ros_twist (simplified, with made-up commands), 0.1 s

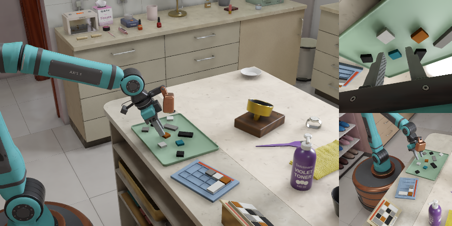R 508 -300 67, 33 -26 -91, 61 79 0, 35. Camera -371 -1311 849, 60 65 -47, 73 -69 -3

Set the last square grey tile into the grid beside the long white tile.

twist: {linear: {x: 0.036, y: 0.200, z: -0.025}, angular: {x: -0.03, y: 0.02, z: -0.38}}
gripper: {position: 0.035}
